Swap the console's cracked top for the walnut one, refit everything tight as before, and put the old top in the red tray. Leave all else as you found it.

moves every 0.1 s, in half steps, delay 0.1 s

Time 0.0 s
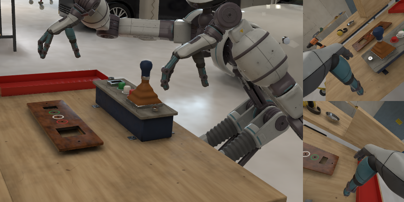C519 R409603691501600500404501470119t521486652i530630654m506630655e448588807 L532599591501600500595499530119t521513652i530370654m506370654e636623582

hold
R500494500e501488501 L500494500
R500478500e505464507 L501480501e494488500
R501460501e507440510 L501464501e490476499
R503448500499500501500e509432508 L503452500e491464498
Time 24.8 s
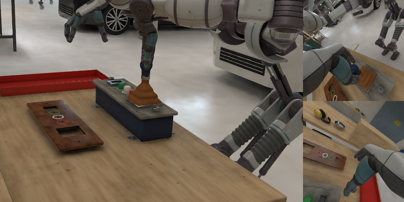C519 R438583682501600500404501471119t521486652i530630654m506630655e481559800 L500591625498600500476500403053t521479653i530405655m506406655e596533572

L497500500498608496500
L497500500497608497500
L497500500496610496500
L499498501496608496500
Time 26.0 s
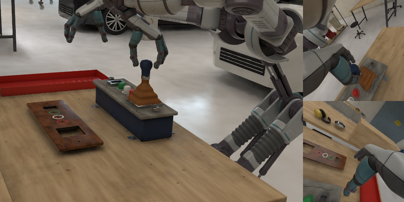C519 R438583682501600500404501471119t521486652i530630654m506630655e481559800 L499591625500600501400500504053t521479653i530405655m506406655e571523587

L500500500499496501500t500495500i500507500m500505500
L500500500500496500500t500495500i500507500m500505500
Lt500495500i500507500m500505500
L500500500500498500500t500496500i500507499m500505500
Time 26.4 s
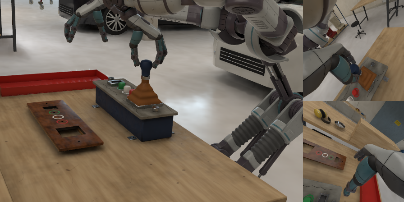C519 R438583682501600500404501471119t521486652i530630654m506630655e481559800 L499591625500600500400500502042t522474653i530412655m506411654e571523587

Lt500501500i500502499m500505500
L500500500500498500500m500505500
L499500499500490500500t500498500i500503500m500500499
L500500500500454500500t501489498i500508499m500502499
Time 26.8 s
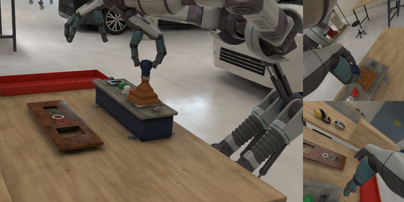C519 R439583682501600500404501471119t521486652i530630654m506630655e481559800 L500591625500600500400500498040t521475654i530413655m506415655e572523587

L501500501501414501500t501480496i499514497m500505498
L501500501501396501500t502475494i499517495m500508498
L503500500503392500500i499517495
L501500501503392500500i499518495m501508498
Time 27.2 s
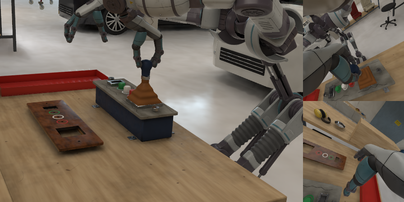C519 R438583682501600500404501471119t521486652i530630654m506630655e481559800 L500591625500600499420500441036t521472653i530415655m505416654e577524583

L501500501503392503500
L501500501503392503500
L501500501503392503500
L501500501501394501500
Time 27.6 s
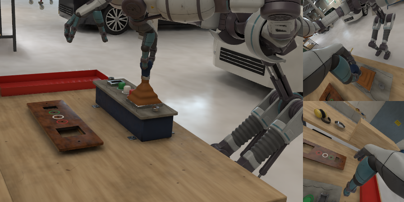C519 R438583682501600500404501471119t521486652i530630654m506630655e481559800 L500591626501600499499499400036t521472653i530415655m506416654e601525573

L501500501502398504500
L501500501502406504500
L501498501502416504500
L501498501500422503500
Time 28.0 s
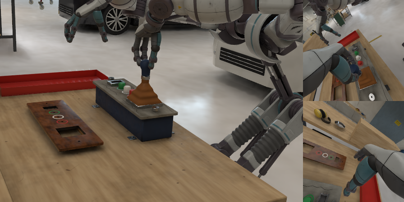C519 R438583682501600500404501471119t521486652i530630654m506630655e481559800 L500591626501600500565499424036t521472653i530415655m506416654e620523571

L501498501500428503500e546446521
L501498501500434503500
L501500501499438501500
L501500501499440501500
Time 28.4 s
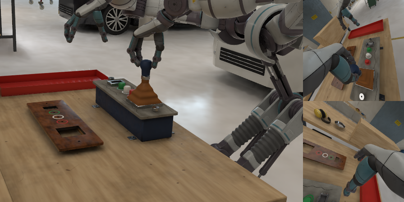C519 R438583682501600500404501471119t521486652i530630654m506630655e481559800 L499591627501600501594500466036t520472653i530415655m506416654e626509577

L501498501499442501500
L501498501497444500500
L501498501497444500500e478408577
L501498501497440500500e478454542
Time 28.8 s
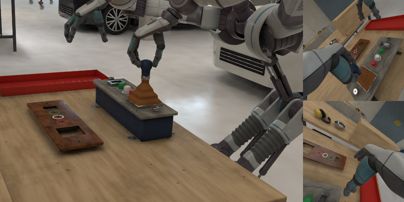C519 R438583682501600500404501471119t521486652i530630654m506630655e481559800 L499591627501600501600499509036t520472653i530415655m506416654e624487593

L501498501497438500500t504476494m500508497e473494508
L500498500499438501500e466512493
L500500500497426500500e446522488
L499498501497408500500e417534486
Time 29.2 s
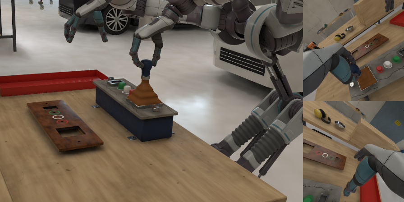C519 R438583682501600500404501471119t521486652i530630654m506630655e481559800 L499591626500600502587499549036t521472653i530415655m505416654e619487593

L499498501497396500500e396542489
L497498500499392499500e385546498
L497498500499392499500e384536513
L499498501497392497500e392522528
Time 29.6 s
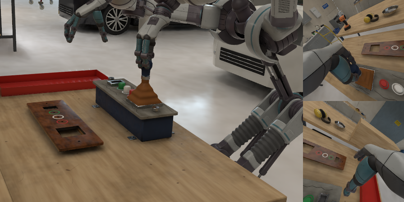C519 R438583682501600500404501471119t521486652i530630654m506630655e481559800 L499591626499600502517498598036t521472653i530415655m505416654e594498591

L499498501497392497500
L500498500500394497500
L499498501500422497500e445498533
L499498501498464496500
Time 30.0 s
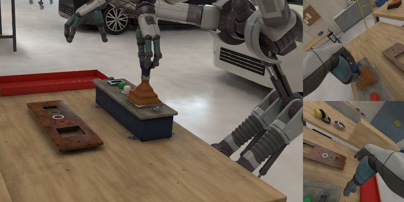C519 R438583682501600500404501471119t521486652i530630654m506630655e481559800 L499591626499600501451499587036t521471653i530415655m505416654e581498598

hold
hold
Lt503478495i499517496m501507498
L499498501500504500500t501489498i500508498m500504499
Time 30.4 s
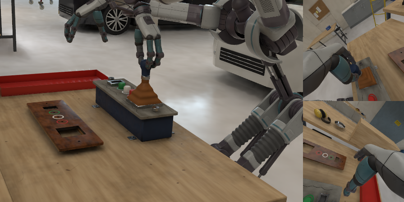C519 R439583682501600500404501471119t521486652i530630654m506630655e481559800 L499591626500600500444500583036t521471653i530414655m505416654e577498599

L499498501500506500500t500501500i500501500m500501500
Li500499500m500499500
L499500501500504500500
L499500501t500501500m500499500
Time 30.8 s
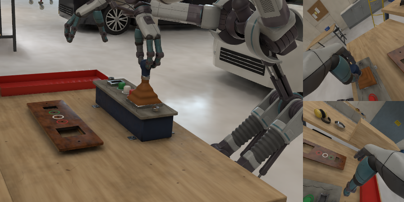C519 R438583682501600500404501471119t521486652i530630654m506630655e481559800 L499591626500600500446500584040t521473653i530412655m505414655e577498599

L499500501500510500500i500499500m500499500
L499500501500546500500t500505500i500495500m500494500
L500500503500586500500t500506500i500492499m501491499e554508462
L503498503500604500500t500504500i500495499m501492499
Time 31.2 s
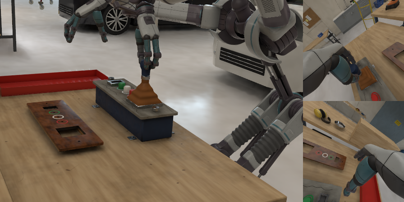C519 R438583682501600500404501471119t521486652i530630654m506630655e481559800 L498591626501600501477500597049t521477653i530407655m505408654e583499596

L504498501499608501500t500501500m501497500
L504500501499608501500i500501500m500501500e598546430
L501502501501608501500
L503502500501604501500m500501500
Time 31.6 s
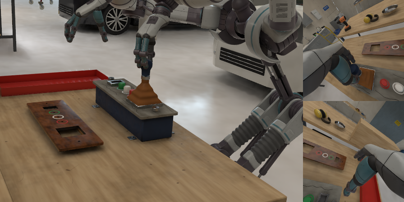C519 R439583682501600500404501471119t521486652i530630654m506630655e481559800 L499591627501600499547500588053t521478653i530406654m506405654e597503586

L503500500501600501500e604570441
L503500500501592501500
L503500500503582503500
L503500500504578501500
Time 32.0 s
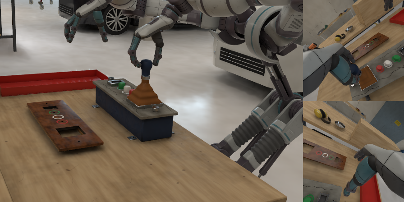C519 R439583682501600500404501471119t521486652i530630654m506630655e481559800 L499591627501600499596500528052t521478653i530406654m506405654e621521572

L501502499503574500500
L500502497501568501500
L500500497503566500500
L501500499503568500500
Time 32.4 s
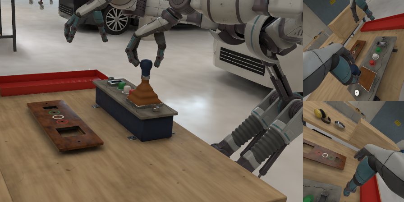C519 R438583682501600500404501471119t521486652i530630654m506630655e481559800 L500591627500600499597500475052t521478653i530406654m506405654e626529568

L501502499503568500500
L500500497501566499500e477528492
L500500497501570499500
L500502497501574499500
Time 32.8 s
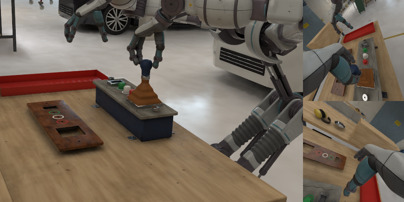C519 R439583682501600500404501471119t521486652i530630654m506630655e481559800 L500591626499600499572500431052t521478653i530406654m506405654e622535567

L499502499501576499500
L500502500501586496500
L501500499500598497500
L499500499500604497500
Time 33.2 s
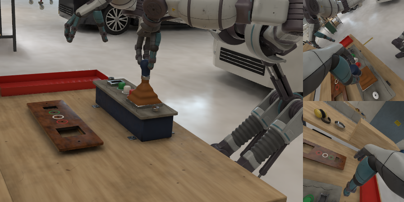C519 R439583682501600500404501471119t521486652i530630654m506630655e481559800 L500591626499600500515500401052t521478653i530406654m506405654e607535569

L499502499498606496500
L497502500498608496500
L497500500498608496500
L497500500498608496500
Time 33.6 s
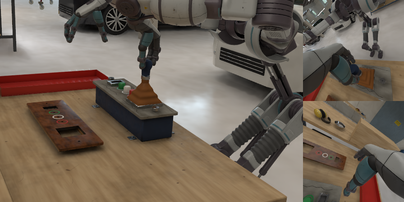C519 R438583682501600500404501471119t521486652i530630654m506630655e481559800 L500591625498600501439500421052t521478653i530406654m506405654e586533576

L497500500497608497500
L497500500497608497500
L497498500496606499500e455448546
L499498501494576497500e471436544
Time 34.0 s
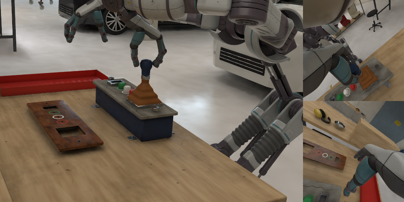C519 R438583682501600500404501471119t521486652i530630654m506630655e481559800 L499591625499600502401499489052t521478653i530406654m506405654e573527584

L501496501496534496500
hold
hold
hold
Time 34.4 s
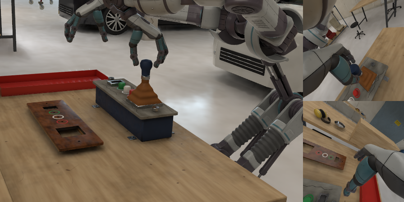C519 R439583682501600500404501471119t521486652i530630654m506630655e481559800 L499591625501600500400501504052t521478653i530406654m506405654e571523587

hold
L500498503499498501500t500498500i500502500m500502500
L500498503499496501500t500495500i500505500m500504500
L500500500500496500500m500504500
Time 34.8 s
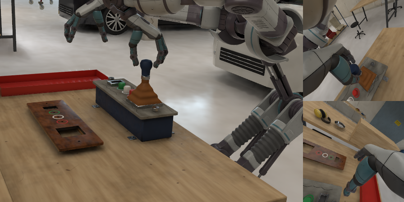C519 R438583682501600500404501471119t521486652i530630654m506630655e481559800 L499591625500600500400500503050t521477653i530407654m506407654e571523587

Lt500496500i500504500m500504500
L501502499500498500500t500496500i500504500m500504500
L500500500t500496500i500504500m500504500
L500498500500498500500t500501500i500499500m500504500
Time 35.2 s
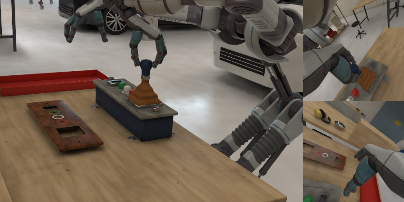C519 R438583682501600500404501471119t521486652i530630654m506630655e481559800 L499591625500600500400500501040t521473653i530412655m506413654e571523587

L500500500500490500500m500504500
L500500500501454501500t501494499i500504499m500501500
L503500500501414501500t501485497i500510498m500503499
L504500498501396501500t502478495i499515497m500505498
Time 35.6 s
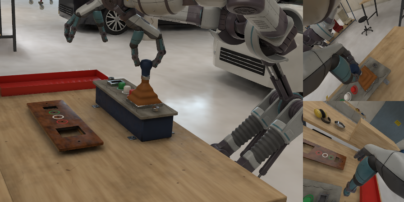C519 R438583682501600500404501471119t521486652i530630654m506630655e481559800 L499591626500600500403500477039t521472653i530412654m506414655e572523586

L504500498503392500500t503476494i499515496m500507497
L504498501503390500500t504476494i499515496
L504498501501390501500
L504498501503392503500
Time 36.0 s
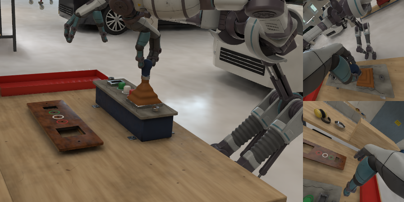C519 R438583682501600500404501471119t521486652i530630654m506630655e481559800 L500591626501600498459499409037t520471653i530414654m506415654e590524577

L504498501503392503500
L503498503503392503500
L504498504503396503500
L504498504503406503500
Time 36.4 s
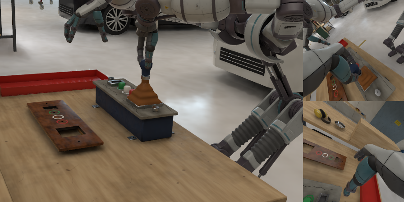C519 R438583682501600500404501471119t521486652i530630654m506630655e481559800 L500591626502600499537499407037t519471653i530413654m506415654e612525571

L502498504502414504500
L502498504502420504500e564460510
L502498504500428503500
L502498504500434503500
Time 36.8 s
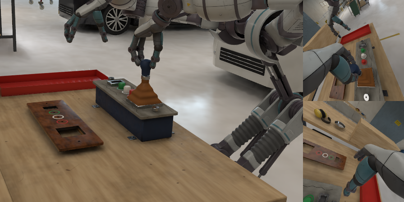C519 R439583682501600500404501471119t521486652i530630654m506630655e481559800 L500591626501600500583499444036t519471653i530413654m506415654e624516573

L502498504500438503500
L502498504499440501500
L500498503499442501500
L500498503499442501500t506477494i500516496
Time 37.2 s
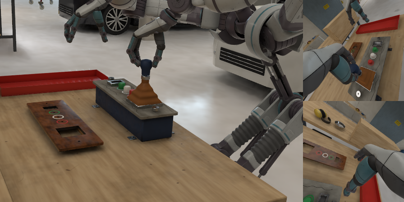C519 R438583682501600500404501471119t521486652i530630654m506630655e481559800 L500591626501600501599499487036t519471653i530413654m506415654e626496585

L500498503499442501500e476404584
L500498503499442501500e476450549
L500498503499440501500e475490512
L497498503499438501500e467510494
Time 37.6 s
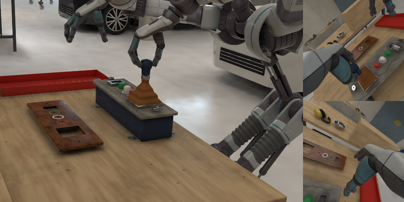C519 R438583682501600500404501471119t521486652i530630654m506630655e481559800 L499591626500600501595499531036t520471653i530413654m506414654e621484596

L497498503497428500500e449522488
L497498503497408500500e423530486
L494498503499396501500e399540488
L493498502500392500500e386552488
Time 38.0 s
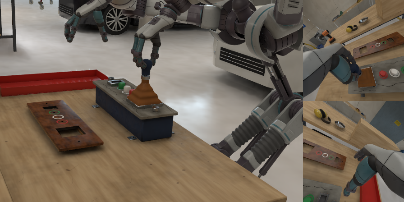C519 R439583682501600500404501471119t521486652i530630654m506630655e481559800 L499591626500600501557499582036t520471653i530413654m506415654e606491592

L494498500499392499500e384550499
L496498499499392499500e392522528
L497498500499392499500
L497498500499392499500e417492551
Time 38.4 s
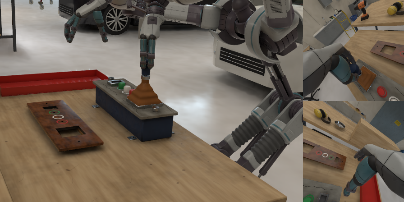C519 R438583682501600500404501471119t521486652i530630654m506630655e481559800 L499591626499600501479499598036t520471653i530413654m506415654e585497596

L497498500498416496500
L496498499500460497500
L497498500499490499500
hold
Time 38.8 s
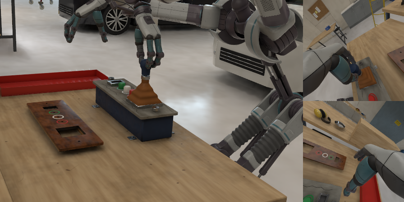C519 R439583682501600500404501471119t521486652i530630654m506630655e481559800 L499591626500600500444500583036t520471653i530413654m506415654e577496601

hold
L499498499500502500500t503488498i499508498m500503499
L499498499500504500500t499500500i500501500m500501500
L499498499500504500500t500501500i500499500m500499500
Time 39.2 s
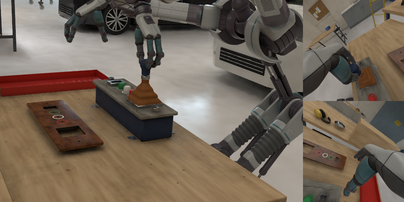C519 R438583682501600500404501471119t521486652i530630654m506630655e481559800 L499591626500600500445500584038t520472653i530412654m505414654e577496601

L497498500500504500500
Lt501500500i500499500m500499500
L500500500500510500500t500501500m500499500
L500500500500546500500t500505500i500496500m500495500
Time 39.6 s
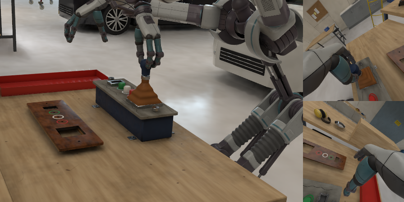C519 R438583682501600500404501471119t521486652i530630654m506630655e481559800 L499591626500600500449500586041t520473653i530410654m505412654e578496601

L500500503500586500500t501506500i500494500m500493500e554506462
L503498503500604500500t501504500i500496500m501494500
L504500501500608500500i500499500
L503500503499610501500m500500501e599546428
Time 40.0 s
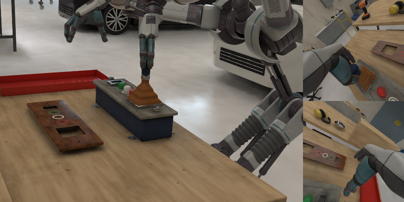C519 R439583682501600500404501471119t521486652i530630654m506630655e481559800 L499590626501600500518499598052t521478653i530406655m506405654e592499591

L501500501500608503500
L501500501501604501500m500501500
L504500501501600501500
L504500501501592501500e590570450
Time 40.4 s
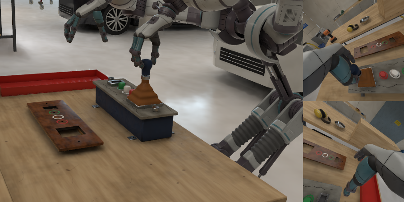C519 R438583682501600500404501471119t521486652i530630654m506630655e481559800 L499590627501600499582499557052t521478653i530406655m506406654e613512576

L503502500501584501500
L501500499501578501500
L501500499504574501500
L501502499504570501500
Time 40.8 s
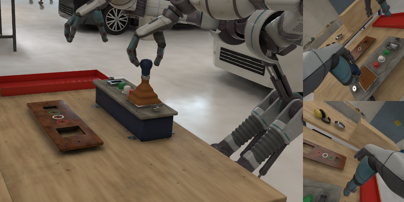C519 R438583682501600500404501471119t521486652i530630654m506630655e481559800 L500590627501600499600499501052t521479653i530406655m506406654e625524570

L500500497501568501500
L501500499501568501500
L500502500501566499500
L499502499501566499500e474526493
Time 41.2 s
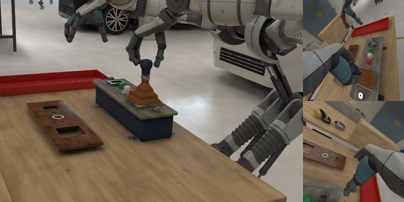C519 R439583682501600500404501471119t521486652i530630654m506630655e481559800 L500590627500600499588500452052t521479653i530406655m506406654e626531568

L499500499501570499500
L500502497501574499500
L501502499501578499500
L501500499500586497500
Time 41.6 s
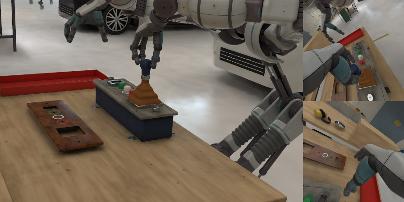C519 R439583682501600500404501471119t521486652i530630654m506630655e481559800 L500591626499600499556500417052t521479653i530406655m506406654e619534567

L499500499500596497500
L497500500500604497500
L497502500500608497500e389496531
L497502500498610496500
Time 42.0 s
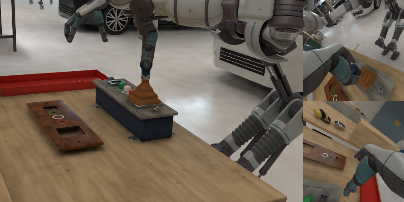C519 R438583682501600500404501471119t521486652i530630654m506630655e481559800 L500590626498600500476500403052t521479653i530406655m506406654e596533572

L497502500498608496500
L497500500497608497500e407478548
L497498500497610497500
L497498500496608496500
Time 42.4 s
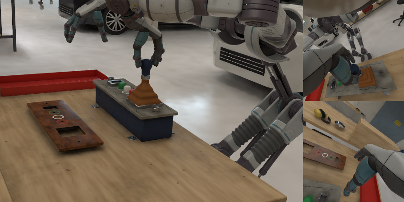C519 R438583682501600500404501471119t521486652i530630654m506630655e481559800 L500590625499600502413500452052t521479653i530406655m506406654e578530581

L499500501494604497500e454456544
L499500501496576499500e475444539
L501496501497534497500
L500500500499508499500
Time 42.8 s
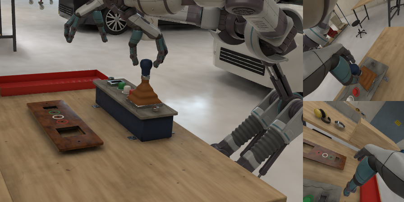C519 R438583682501600500404501471119t521486652i530630654m506630655e481559800 L499590626500600501400500503052t521479653i530406655m506406654e572524587

L500502497
hold
Lt500496500i500504500m500504500
L500500503500496500500t500495500i500505500m500505500
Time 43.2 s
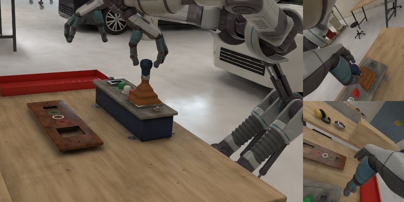C519 R438583682501600500404501471119t521486652i530630654m506630655e481559800 L499591625500600500400500504050t521478653i530407655m506407654e571523587

L499500501500494500500i500505500m500505500
Lt500496500i500505500m500505500
L500500500500498500500i500505500m500505500
L500500500t500497500i500499500m500505500
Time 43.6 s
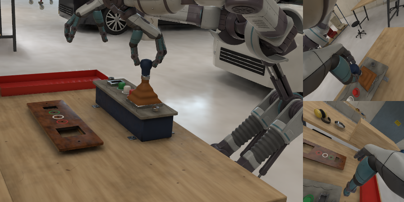C519 R438583682501600500404501471119t521486652i530630654m506630655e481559800 L499590625500600500400500501040t521473653i530412655m506414655e571523587

Lt501500500i500501500m499500500
L500500500500498500500t501491499i500507499m500502499
L500500500500470500500t502484497i499512497m500504498
L501500499500428500500m500505498
L503500500501400501500t501483496i499512497m500506498
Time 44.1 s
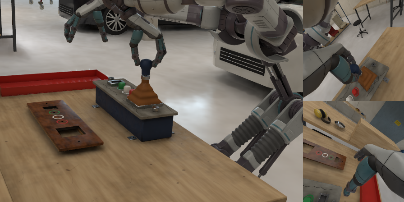C519 R438583682501600500404501471119t521486652i530630654m506630655e481559800 L499591626500600500401500484037t521472653i530413655m506415654e574523586

L503500500501392501500t502481496i500514497m501506499
L504500501501392501500t502479495i500515496m501507498
L504500501503392500500t503477494i499516496
L504500501504392501500
